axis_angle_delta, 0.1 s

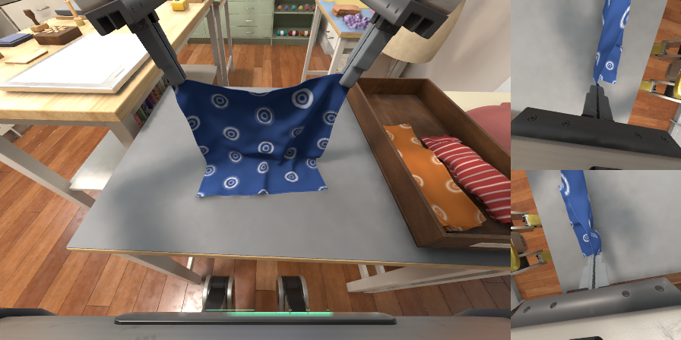R 396 -142 217, 0 27 -96, 100 -3 0, 2. L 403 124 217, -1 -27 -96, -100 3 0, 2. Base. Head 0 53. Camera 115 0 351, 61 0 -80, 0 -100 0

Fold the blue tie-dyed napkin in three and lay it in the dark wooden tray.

right position: 1.6 -0.1 -1.5; rotation: -1.00 0.03 0.04 2.0; gripper: 0.0
left position: 1.6 -0.1 -1.5; rotation: 0.99 -0.15 0.01 2.0; gripper: 0.0
